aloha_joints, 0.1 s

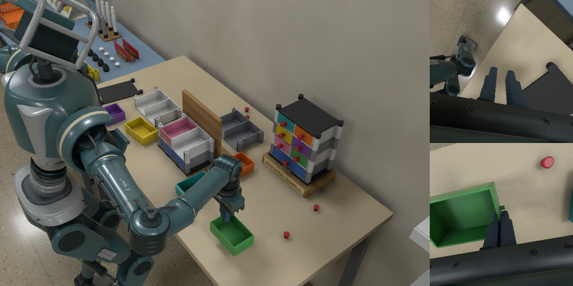R joints 110 99 -118 117 -96 83 20, 312 -455 74, 0 0 -100, 1 100 0, 2. L joints 116 116 -124 133 -104 90 -48, 233 428 61, -1 0 -100, 93 37 -1, 16. Torso joints 402. Base. Camera -220 -1079 1088, 46 59 -66, 80 -60 2
[2.022, 2.017, -2.165, 2.317, -1.824, 1.578, -0.834, 0.15, 1.915, 1.723, -2.064, 2.049, -1.683, 1.457, 0.351, 0.02, 0.402, 0.000, 0.000, 0.000]

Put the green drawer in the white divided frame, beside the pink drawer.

[2.022, 2.017, -2.165, 2.317, -1.824, 1.578, -0.834, 0.15, 1.925, 1.728, -2.029, 2.054, -1.664, 1.503, 0.347, 0.00, 0.402, 0.000, 0.000, 0.000]
